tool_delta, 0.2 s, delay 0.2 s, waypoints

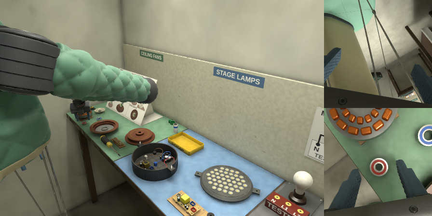R -506 635 1290, -9 93 35, 97 0 24, 56. L -647 687 922, 46 74 -49, 86 -50 5, 110. Base. Camera 679, -1 41 91, 100 2 0

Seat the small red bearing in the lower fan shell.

R499500507 L500500500 B500500500
